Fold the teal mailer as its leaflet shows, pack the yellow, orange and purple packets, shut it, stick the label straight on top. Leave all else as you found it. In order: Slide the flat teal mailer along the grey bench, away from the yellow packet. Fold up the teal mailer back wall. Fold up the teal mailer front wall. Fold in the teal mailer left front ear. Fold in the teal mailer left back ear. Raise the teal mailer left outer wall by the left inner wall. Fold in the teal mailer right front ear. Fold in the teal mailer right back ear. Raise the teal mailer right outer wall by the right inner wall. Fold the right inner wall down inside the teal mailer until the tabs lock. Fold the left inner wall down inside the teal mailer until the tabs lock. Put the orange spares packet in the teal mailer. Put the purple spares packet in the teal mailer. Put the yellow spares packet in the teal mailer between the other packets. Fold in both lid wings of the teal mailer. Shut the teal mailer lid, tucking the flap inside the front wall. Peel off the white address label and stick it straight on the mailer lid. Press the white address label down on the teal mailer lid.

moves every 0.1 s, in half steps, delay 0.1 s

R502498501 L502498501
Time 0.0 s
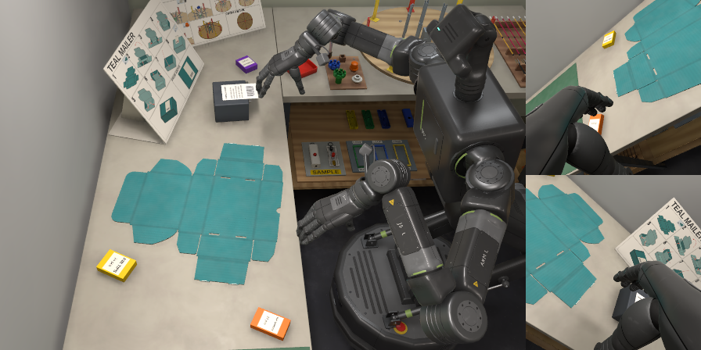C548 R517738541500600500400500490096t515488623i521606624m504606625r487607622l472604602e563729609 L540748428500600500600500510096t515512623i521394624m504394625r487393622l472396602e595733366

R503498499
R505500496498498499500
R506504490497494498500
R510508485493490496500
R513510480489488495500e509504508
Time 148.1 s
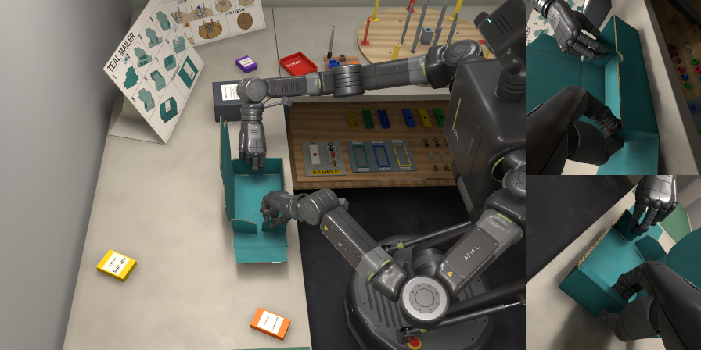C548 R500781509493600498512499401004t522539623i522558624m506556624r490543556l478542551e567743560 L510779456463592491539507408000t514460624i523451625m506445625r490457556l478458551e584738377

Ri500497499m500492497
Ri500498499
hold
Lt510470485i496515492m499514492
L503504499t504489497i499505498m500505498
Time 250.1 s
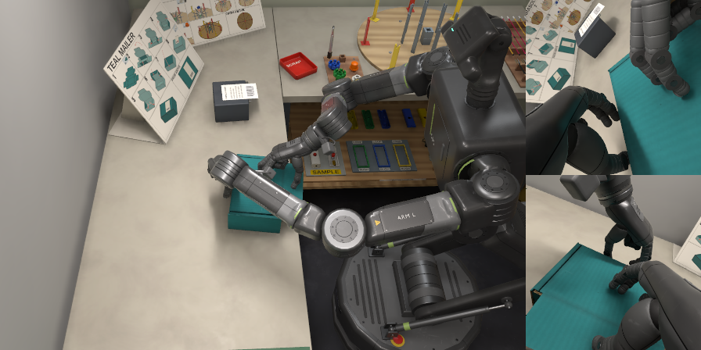C548 R516770483477593471403478508069t515506624i524589625m506591625r490540566l479539559e568764567 L480775484485599503505504400043t515482624i524424625m506425625r490460566l479461560e548734414

R501524498503500540500t499496500e529522518
R498516499503500540500i500499500e524518518
R493502500503500540500t499507500i500496500m500498499r500500499e521514516
R490492501502500534500t499517500i499492500m500494499r500500498l500500498
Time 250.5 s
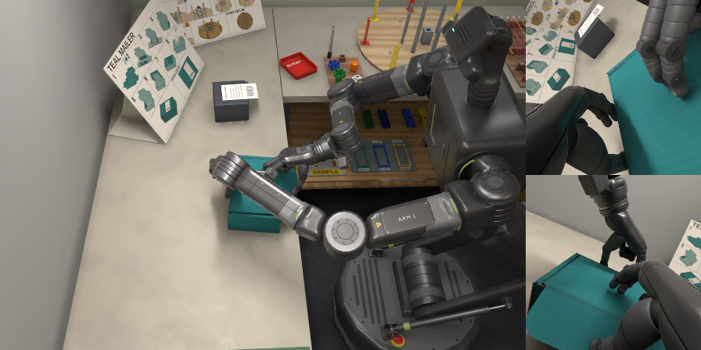C548 R516773483453584473412453507075t516500624i524589625m506591625r490540566l479539559e572768570 L480776484485599503505504400042t515482624i524424625m506425625r490460566l479461560e548734414

R486482503500500522500t500530499i499487500m500488499r500500497
R482474503500500507500t500532498i499487500m500488499r500500497l501500497
R479468503499502497500t501536494i499485499m499486498r500500497 Lt503500500
R476468504499502490500t497500499i501505500m500502501r500500502l500500502
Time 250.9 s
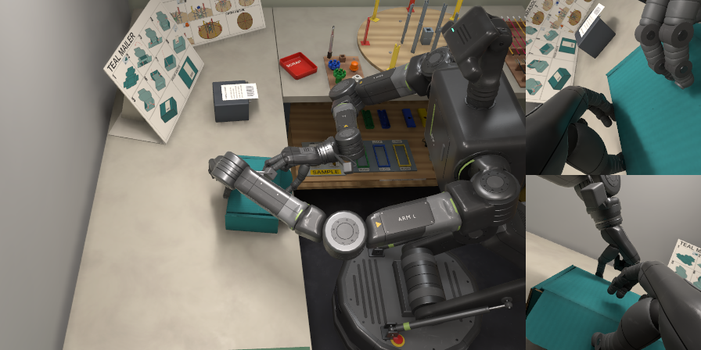C548 R514769483446579472417445506046t518515625i523575625m506578624r491540563l479539557e572767570 L479776484485599503505504400042t512482624i523424625m506425625r490460566l479461560e548734414

R473466504500502486500t496493500r499501503l500500502 L508498503500502500500t505501500i502501500
R476468504500502481500t496488501i501507501m500504502 L506498502
R482468503500502478500t497495500r500500502l500500502e470468488
R484474502500500481500t499501500i500496500m500496500r500500501e473470490 Lt502500500
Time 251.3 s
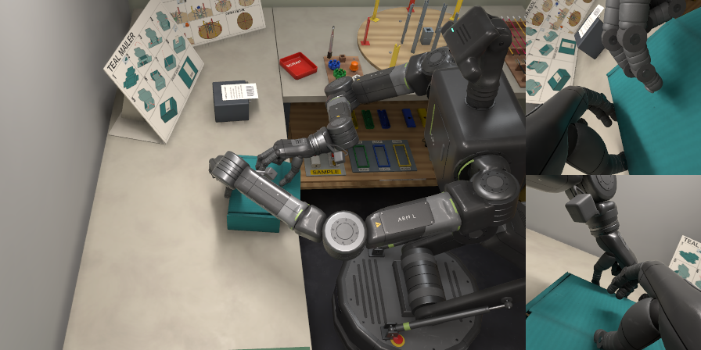C548 R510764483455585473411455507054t516511624i524580626m506580625r490540565l479539558e566762568 L480776484485599503505504400042t516482624i524425625m506425625r490460566l479461560e548734414

R487480501500500486500t500509499i500498499m500498499l500500501e481478493
R492486502499500490500t500512499i500498499m500498499r500500498l500500498
R494490501
Rr500500497 Lt501500501
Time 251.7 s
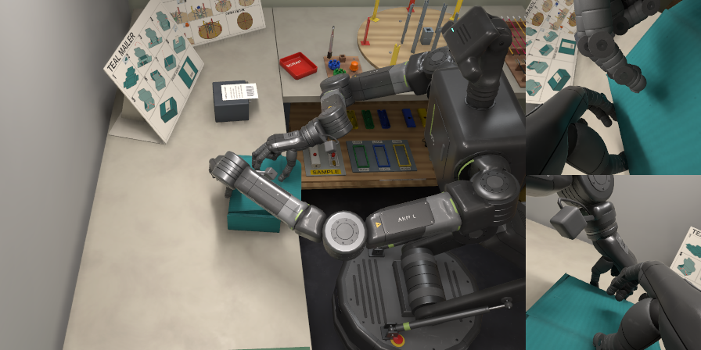C548 R508760484464589472407465507051t516511624i523577625m506577625r490540565l478539559e563758566 L480776484485599503505504400042t516482624i524425625m506425625r490460566l479461560e548734414

Rl501500499
hold
Li501500501
hold
Rl500500499
Lt501499499i500501500
hold
Li500501499
Rr500501500
R499498502499500497500
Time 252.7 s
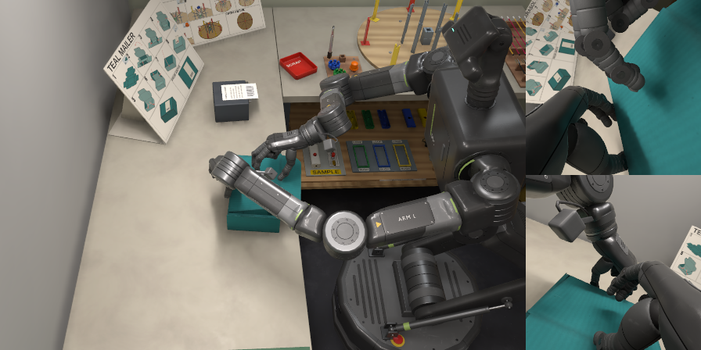C548 R508760483464589472407465507050t516512624i523577625m506577625r490540563l479539556e563758566 L480776484485599503505504400042t515482624i523425625m506425625r490460566l479461560e548734414

R499494502499500490500t500507500i500501500m500501500r500500501l500500501
R499490502499500483500t499501500i500504500m500505500r500500502l500500502
R500488500499500480500t499499500i500505500r500499503
R502488501497500479500t499495500i500506501m500506501r500500502l500500502
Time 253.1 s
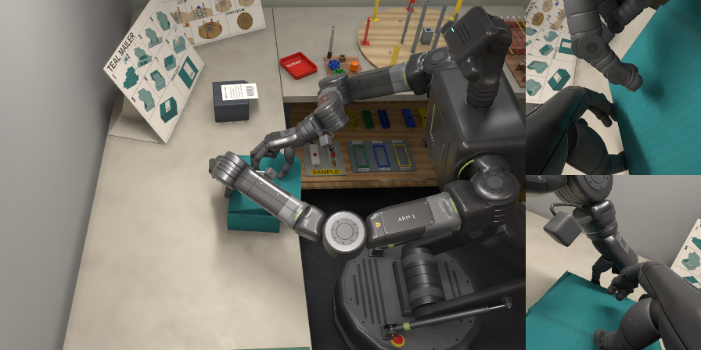C548 R508759484474592471403475508052t516514624i523580625m506580625r490540564l478539558e561756565 L480776484485599503505504400042t515482624i524425625m506425625r490460566l479461560e548734414

R504490500497500479500t499495500i500505500m500504500r500500502
R504488500497500479500t500495500i500504500m500504500
R503488499498500477500t500496500i500504500m500504500 Lt501500501
R503490499499500483500
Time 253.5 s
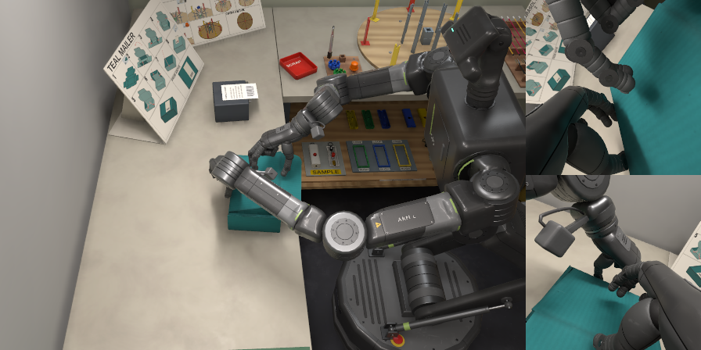C548 R509757484489595469401491508063t515508624i524586625m506585625r490540566l478539559e559754562 L480776484485599503505504400042t516482624i524425625m506425625r490460566l479461560e548734414

hold
R503498499499500497500
hold
Lt500500499
